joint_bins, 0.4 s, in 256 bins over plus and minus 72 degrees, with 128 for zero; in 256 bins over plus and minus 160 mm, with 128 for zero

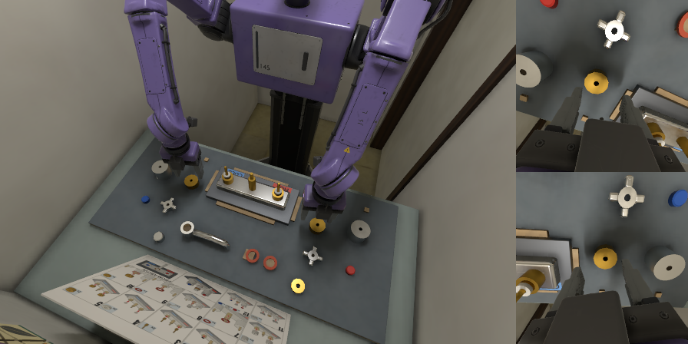R joints 142 6 16 108 -13 -45 25, 477 -170 85, 0 0 -100, 27 -96 0, 60. L joints 145 1 4 111 5 -40 33, 471 224 85, -1 0 -100, 26 -96 0, 60. Torso joints 766. Base. Camera 798 199 744, -50 -22 -83, -38 92 -2

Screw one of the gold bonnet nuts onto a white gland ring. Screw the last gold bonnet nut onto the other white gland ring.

123 129 128 127 123 131 128 162 123 128 127 127 127 132 127 163 129 128 128 128
